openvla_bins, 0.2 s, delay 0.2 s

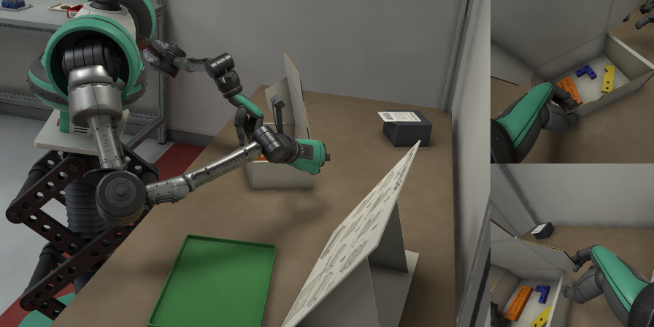R 145 -19 1489, -5 17 98, 100 5 5, 37, tips 15 21 124, 24 74 126, 7 72 125, -10 40 66, -22 39 60. L 0 -60 1696, -18 97 15, -97 -15 -19, 0, tips 16 -40 124, 24 -51 123, 4 -52 123, -10 -43 56, -22 -42 51. Base. Camera 748, 4 -90 -44

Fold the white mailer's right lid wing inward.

124 117 149 126 162 144 92 128 128 128 128 127 128 128 128 128 128 128 128 128 128 128 128 128 128 128 128 128 0 128 128 128 128 128 128 128 128 128 128 128 128 128 128 128 128 128 128
